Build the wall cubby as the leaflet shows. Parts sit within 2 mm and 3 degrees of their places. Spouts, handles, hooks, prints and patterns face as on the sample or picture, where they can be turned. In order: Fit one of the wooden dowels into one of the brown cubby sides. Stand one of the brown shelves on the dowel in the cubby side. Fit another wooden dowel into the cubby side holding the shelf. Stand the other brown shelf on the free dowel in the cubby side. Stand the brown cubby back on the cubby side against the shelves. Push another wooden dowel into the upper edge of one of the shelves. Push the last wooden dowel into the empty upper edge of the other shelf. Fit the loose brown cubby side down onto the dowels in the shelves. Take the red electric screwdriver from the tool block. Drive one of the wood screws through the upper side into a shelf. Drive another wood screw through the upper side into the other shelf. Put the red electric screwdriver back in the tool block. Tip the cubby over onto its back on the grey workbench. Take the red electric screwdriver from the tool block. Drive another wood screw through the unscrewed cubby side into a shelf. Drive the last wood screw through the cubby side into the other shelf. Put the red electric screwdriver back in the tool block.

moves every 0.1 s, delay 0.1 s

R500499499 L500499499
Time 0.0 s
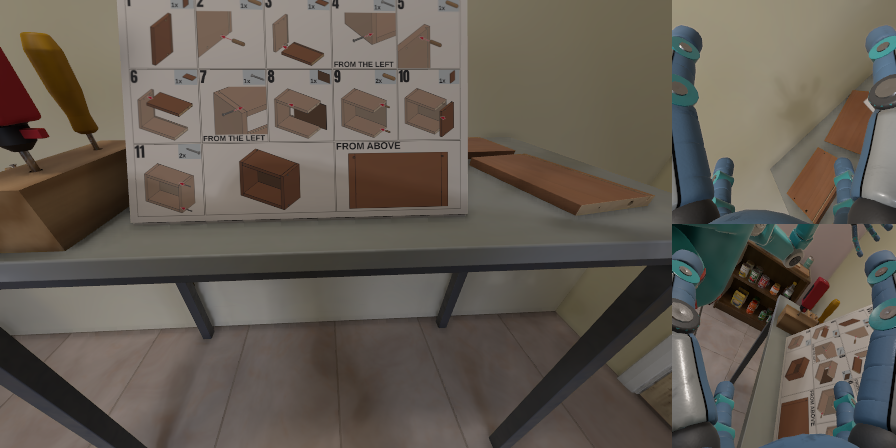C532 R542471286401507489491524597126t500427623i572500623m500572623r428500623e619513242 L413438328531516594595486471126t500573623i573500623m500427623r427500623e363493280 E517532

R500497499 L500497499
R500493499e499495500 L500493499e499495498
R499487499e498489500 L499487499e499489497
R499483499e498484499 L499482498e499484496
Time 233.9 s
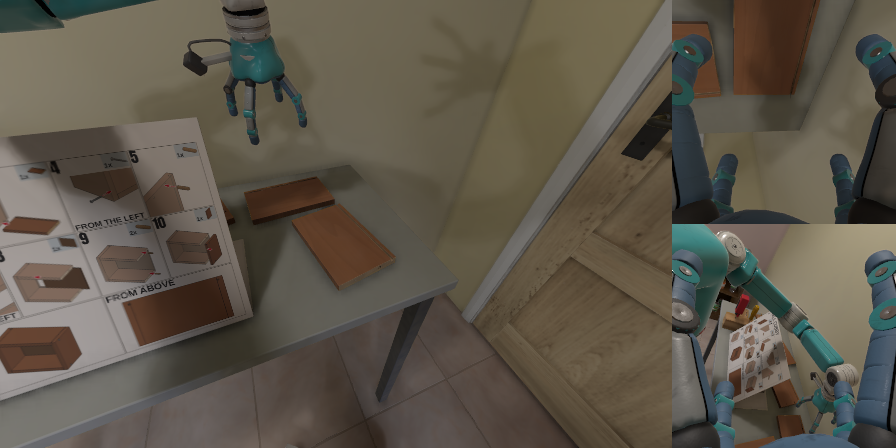C540 R537436289401507487489525596126t500427623i572500623m500572623r428500623e612491261 L473540369494597525401492508120t500567623i567500623m500433624r433500624e416496314 E516540

L529525489494484496500
L528526486494484496500
L528526482494483496500
L528526479494483496500
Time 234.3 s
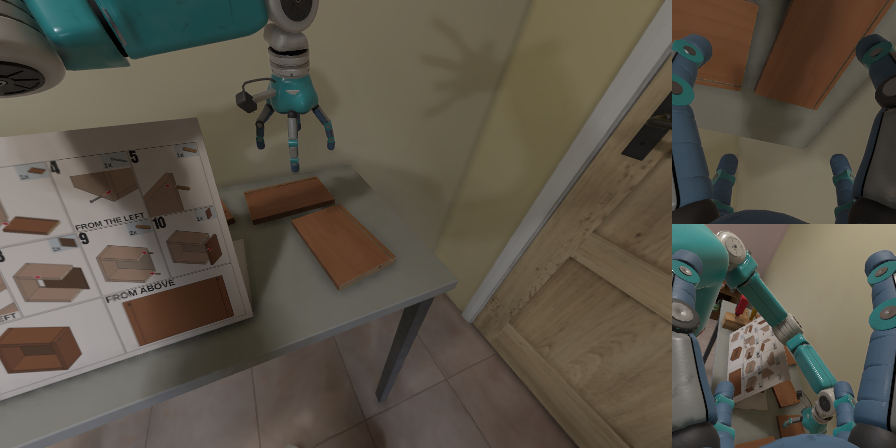C540 R537436289401507487489525596126t500427623i572500623m500572623r428500623e612491261 L484551364495599516401497486120t500567623i567500623m500433624r433500624e429503313 E516540

L527525475494483496500
L527525472494483496500
L526525470494484496500
L525524470494485497500
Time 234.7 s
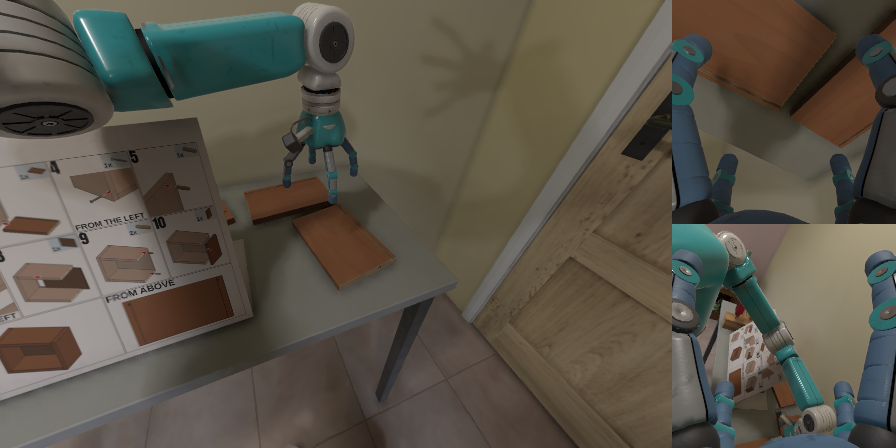C540 R537436289401507487489525596126t500427623i572500623m500572623r428500623e612491261 L496563352497600505408500462120t500567623i567500623m500433624r433500624e438510308 E516540

L520519475495487497500
L514513481497490498500
L507506490
L503501496
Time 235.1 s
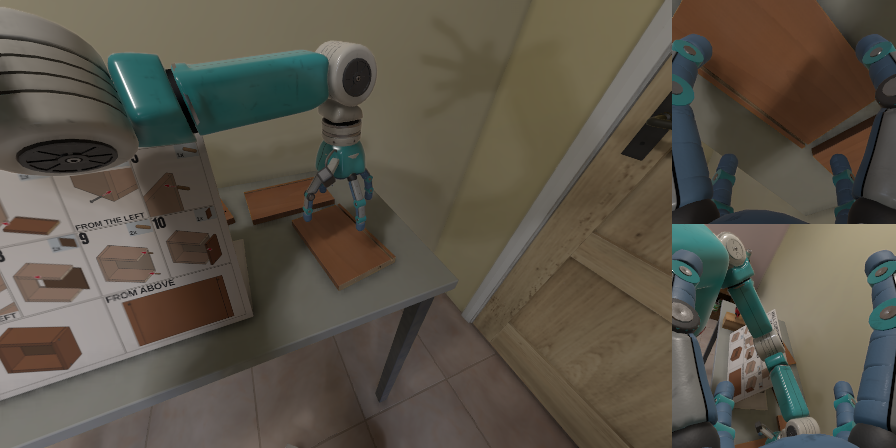C540 R537436289401507487489525596126t500427623i572500623m500572623r428500623e612491261 L503569344500600500414500449120t500567623i567500623m500433624r433500624e442515305 E516540

L500499499
hold
hold
Lt500501500i505500499m500499500r495500498
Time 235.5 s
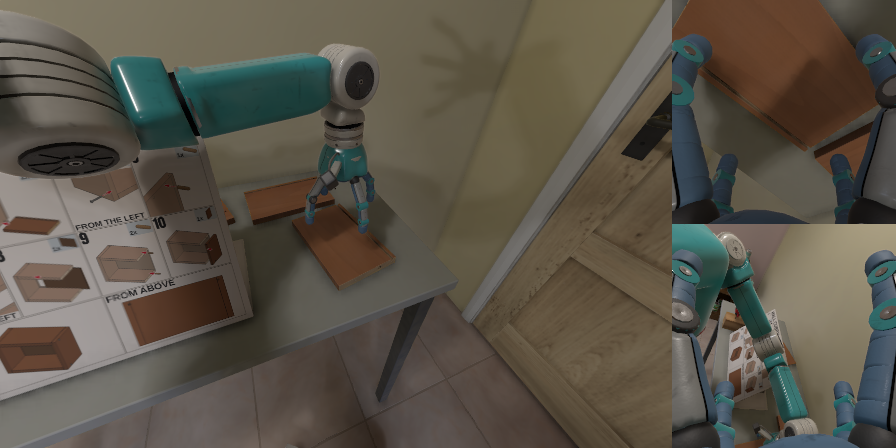C540 R537436289401507487489525596126t500427623i572500623m500572623r428500623e612491261 L503569344500600500414500449120t500567623i567500623m500433624r433500623e442515305 E516540

Lt500503500i513500495m500497500r489500496
Lt500505500i524500489m500495500r479500491
Lt500505500i524500487m500495500r479500490
Li518500489r483500490
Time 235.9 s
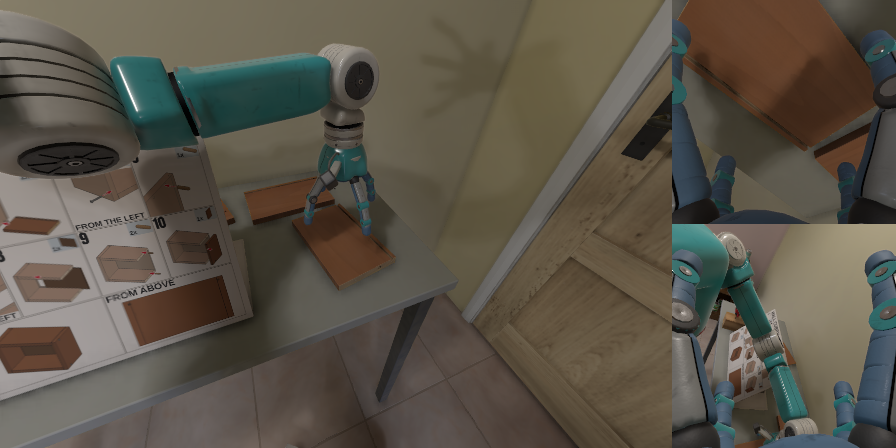C540 R537436289401507487489525596126t500427623i572500623m500572623r428500623e612491261 L503569344500600500414500449126t500571623i587500615m500428623r416500617e442515305 E516540

Li509500493r491500494
Lr494500496
Lr496500497
Lt500508495i503500497m500493496r496500496
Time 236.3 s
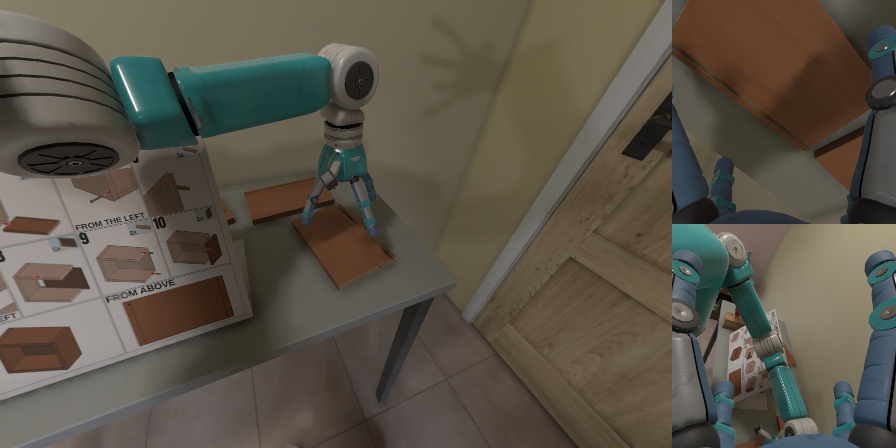C540 R537436289401507487489525596126t500427623i572500623m500572623r428500623e612491261 L503569344500600500414500449126t500573623i596500609m500427623r404500609e442515305 E516540

Lt500510494m500490494r497500497
Lm500491495r495500495
hold
Lr495500495
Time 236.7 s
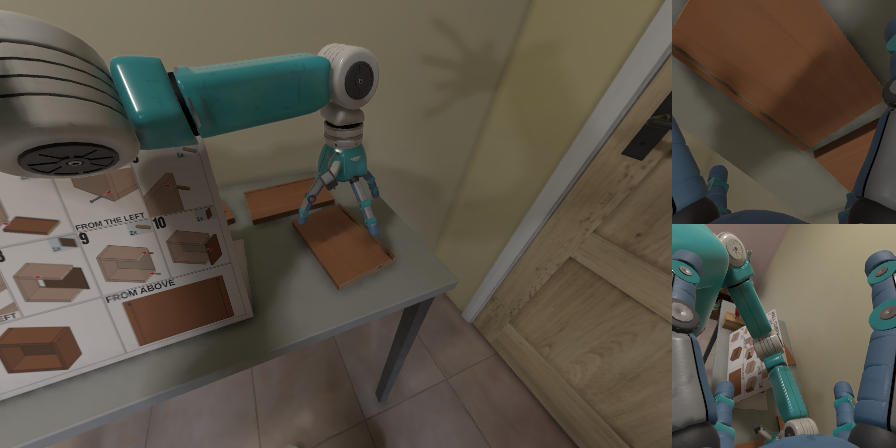C540 R537436289401507487489525596126t500427623i572500623m500572623r428500623e612491261 L503569344500600500414500449126t500582618i598500606m500418618r403500608e442515305 E516540

hold
hold
hold
Lr499500499
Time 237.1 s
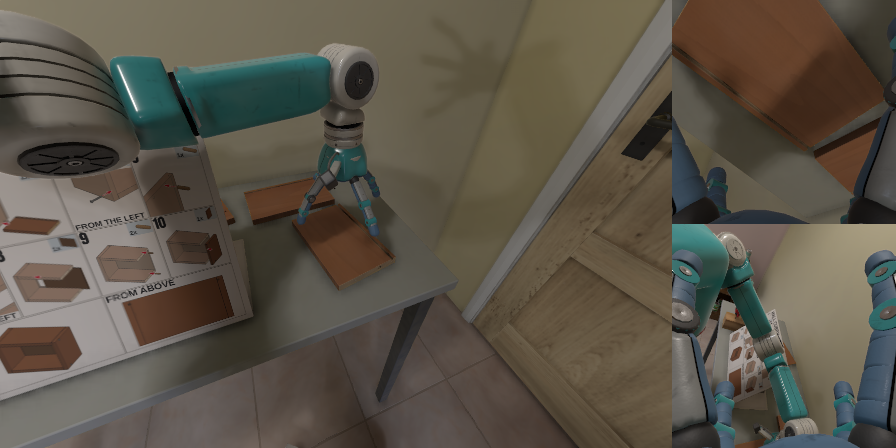C540 R537436289401507487489525596126t500427623i572500623m500572623r428500623e612491261 L503569344500600500414500449126t500583618i598500606m500417618r401500605e442515305 E516540

hold
hold
L498511499500500499500
L497523498
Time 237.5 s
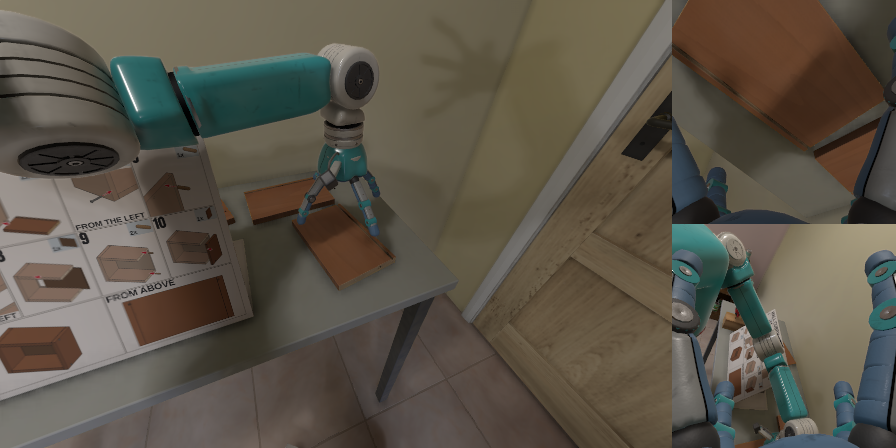C540 R537436289401507487489525596126t500427623i572500623m500572623r428500623e612491261 L503571344500600500414500449126t500583618i598500606m500417618r400500605e442516304 E516540

L497528497
L498526497
L499523498
L499519499
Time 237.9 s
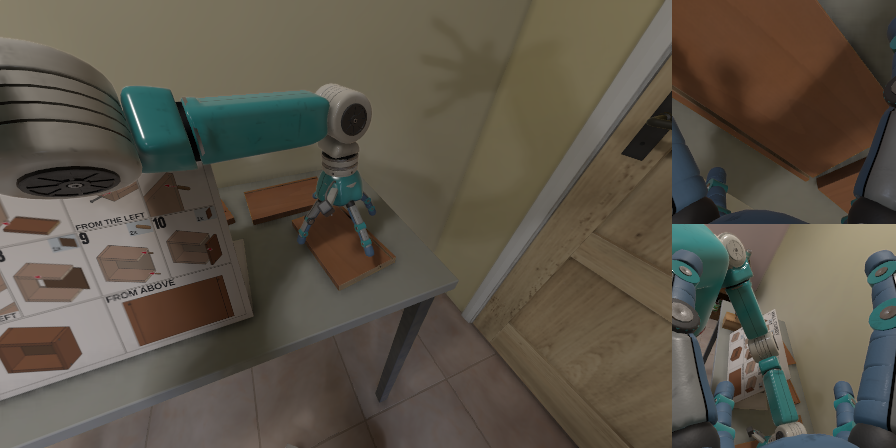C540 R537436289401507487489525596126t500427623i572500623m500572623r428500623e612491261 L502583343501600500414500449126t500583618i598500606m500417618r400500605e443519301 E516540

L500516499
L500514499
L499508499
L499502499
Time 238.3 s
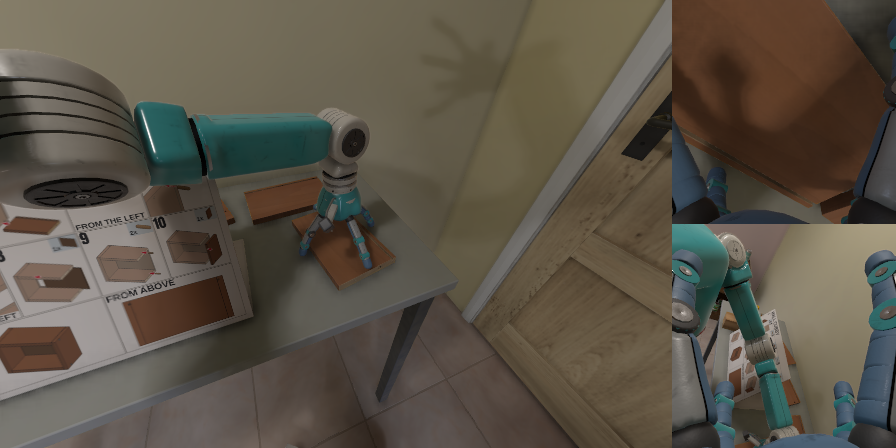C540 R537436289401507487489525596126t500427623i572500623m500572623r428500623e612491261 L502589343500600500414500449126t500583618i598500606m500417618r400500605e445520300 E516540

hold
hold
hold
hold
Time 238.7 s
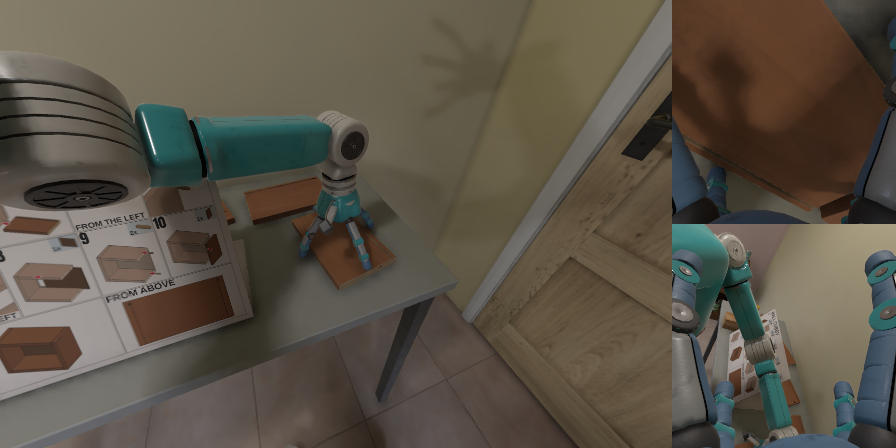C540 R537436289401507487489525596126t500427623i572500623m500572623r428500623e612491261 L502590343501600500414501449126t500583618i598500606m500417618r400500605e445520300 E516540

hold
L501498499
hold
hold
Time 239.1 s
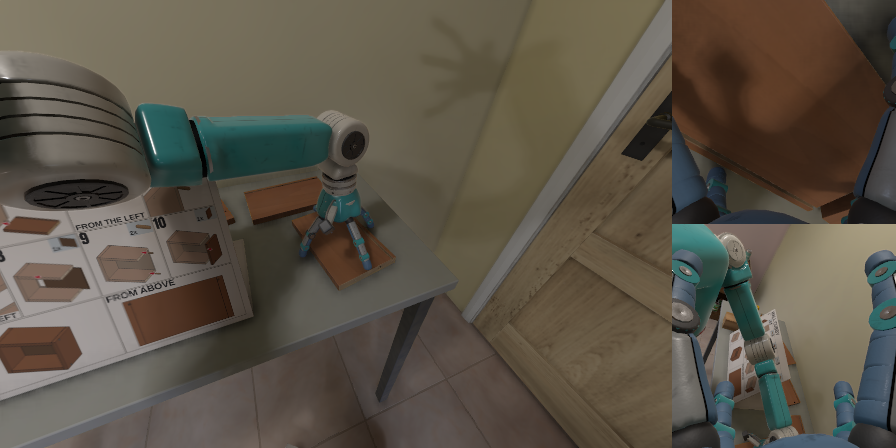C540 R537436289401507487489525596126t500427623i572500623m500572623r428500623e612491261 L502589343501600500414501449126t500583618i598500606m500417618r400500605e446520300 E516540

hold
Lt500484506i498500502m500515505r504500504
hold
hold
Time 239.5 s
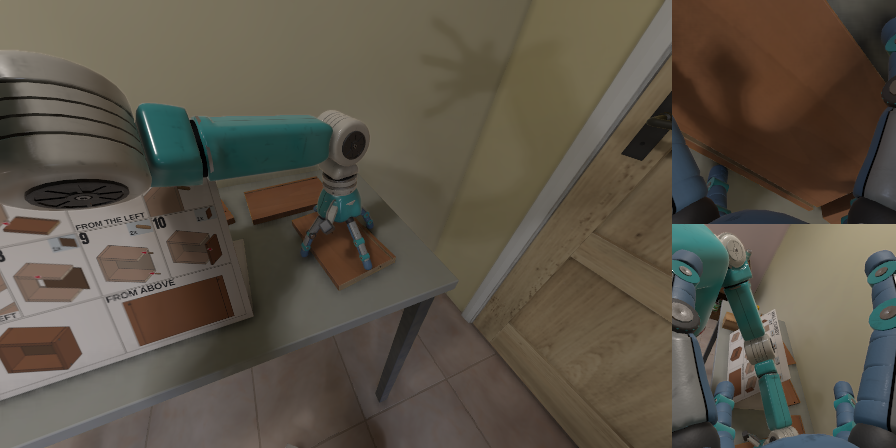C540 R537436289401507487489525596126t500427623i572500623m500572623r428500623e612491261 L502589343501600500414501449126t500572622i597500607m500427622r402500607e446520300 E516540

Lt500494501
Lt500494502i499500501m500512503
Lt500481504i497500503m500532505r503500502
Lt500467503i495500504m500551501r505500504
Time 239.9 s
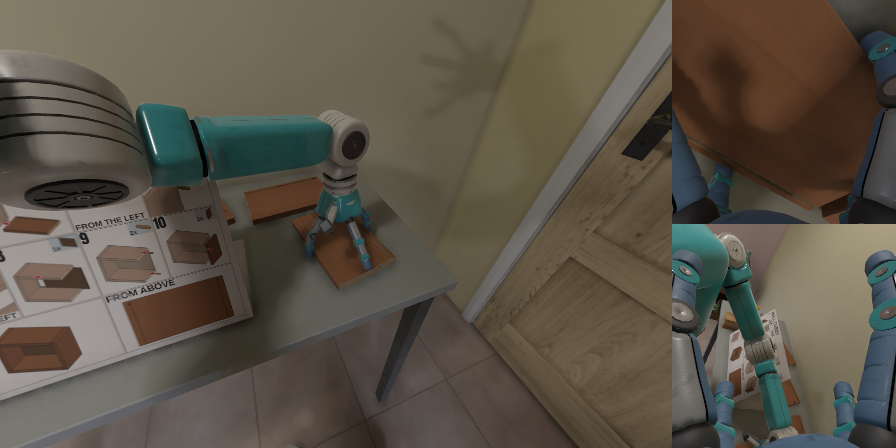C540 R537436289401507487489525596126t500427623i572500623m500572623r428500623e612491261 L502589343501600500414501449125t500569623i595500609m500431623r405500610e446520300 E516540

Lt500463502i495500504m500555498r505500504
Lt500462501i495500504r505500504
Li495500504r505500504
Lt500463501m500554497r505500504
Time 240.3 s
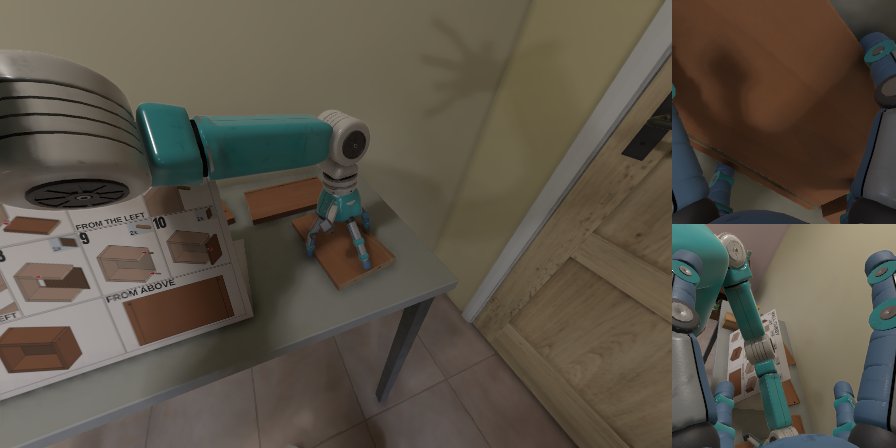C540 R537436289401507487489525596126t500427623i572500623m500572623r428500623e612491261 L502589343500600500414500449123t500568623i594500611m500431623r407500611e446520300 E516540

Li495500504r505500504
hold
R499504503499502499500t500508500i492500500m500492500r508500500 L499492499
R498513509497505496500t500512500i488500500m500488500r512500500 L500479499
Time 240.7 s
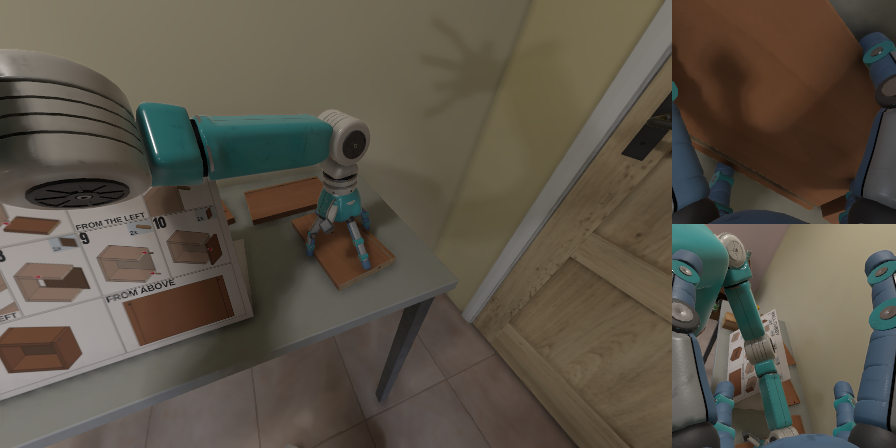C540 R537438290401508489491526596123t500432624i568500624m500568624r432500624e612491261 L502588343500600500414500449124t500568623i593500611m500431623r408500612e445520300 E516540

R497522516495509493500t500511500i489500500m500489500r511500500 L500466500500500499500i495500504r505500504
R496529521494512491500t500509499i490500499m500490499r510500499 L500457500499498498500
R495532523494513490500t500506500i490500500m500490500r510500500 L501451500497495496500
R495534525493514490500t500505500i489500500m500489500r511500500 L501446500494492494500r506500505e489486512
